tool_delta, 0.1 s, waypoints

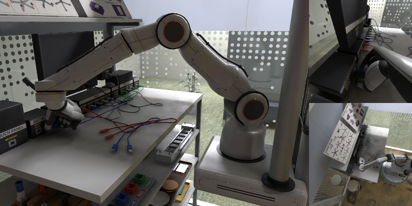R -403 401 949, -49 84 24, 45 0 89, 1, tips 25 51 154, 26 83 156, 9 64 90, -14 61 79, -31 59 72. Base. Camera 415, 0 30 95, 100 1 0

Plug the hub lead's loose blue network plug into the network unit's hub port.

R506501502497498502499t502523488i504477487m500500499r500500500l500500500 B501500500
